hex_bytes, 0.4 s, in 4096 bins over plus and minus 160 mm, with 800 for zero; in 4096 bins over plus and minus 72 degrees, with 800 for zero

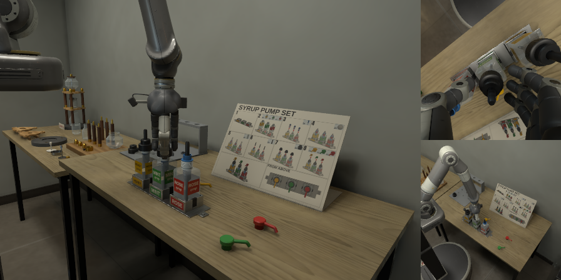R -131 225 826, 0 100 0, -14 0 99, 59, tips 0 -42 176, 30 40 178, 0 40 178, -30 39 178. Base. Camera 381, 1 23 97, 100 -3 0

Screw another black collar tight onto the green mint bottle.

7FC806802800800808BB98008667F18007B38018007AF8018007B97FF800800800
